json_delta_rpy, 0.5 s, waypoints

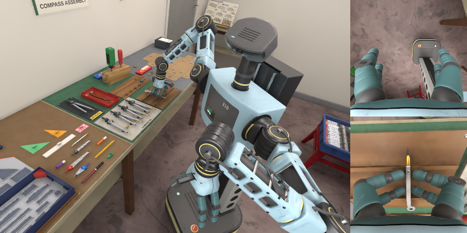R 182 -490 4, 0 0 -100, 77 63 0, 13, tips 19 -14 109, 19 14 109, -19 14 109, -19 -15 109. L 369 289 208, 1 0 -100, 0 -100 0, 112, tips 19 66 131, 19 -66 131, -19 -66 131, -19 66 131. Base. Camera 597 520 731, -37 -69 -62, -91 39 11

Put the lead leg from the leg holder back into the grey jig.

{"right": {"position": {"x": -0.2, "y": 0.2, "z": -0.2}, "grip": 0.00, "thumb": {"thumb_x": 0.0, "thumb_y": 7.1, "thumb_z": 0.0}, "index": {"index_x": 0.0, "index_y": -6.8, "index_z": 0.0}, "middle": {"middle_x": 0.0, "middle_y": -6.7, "middle_z": 0.0}, "ring": {"ring_x": 0.0, "ring_y": 6.8, "ring_z": 0.0}}, "left": {"position": {"x": 0.0, "y": -0.1, "z": 0.0}, "rotation": {"roll": 0.1, "pitch": 0.0, "yaw": 0.0}, "index": {"index_x": 0.0, "index_y": 0.3, "index_z": 0.1}}}
